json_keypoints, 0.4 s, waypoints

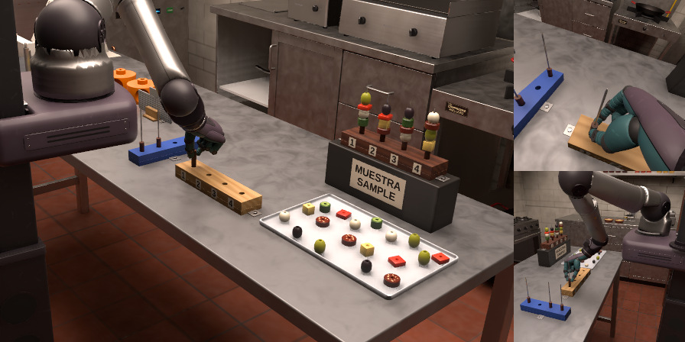R 388 135 71, -4 42 -91, 99 11 0, 1, tips 15 36 124, 16 57 125, 6 46 63, -10 43 56, -22 42 51. Base. Camera -319 -1090 657, 54 74 -41, 82 -57 5
{"arm": {"points": [392.8, 84.8, 179.6, 377.5, 133.7, 70.6, 397.9, 135.9, 70.7], "thumb": [14.9, 35.8, 124.3], "index": [15.9, 57.2, 125.4], "middle": [6.3, 45.6, 62.6], "ring": [-10.0, 42.8, 55.6], "little": [-21.9, 41.5, 51.0]}, "base": [0.0, 0.0, 0.000]}

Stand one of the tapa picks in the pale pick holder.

{"arm": {"points": [392.1, 84.6, 162.8, 376.8, 134.2, 54.1, 397.7, 136.4, 54.2], "thumb": [15.9, 45.0, 121.6], "index": [16.9, 48.3, 122.4], "middle": [6.3, 45.5, 62.4], "ring": [-10.1, 43.1, 55.4], "little": [-21.5, 41.5, 51.0]}, "base": [-0.3, 0.4, 0.000]}
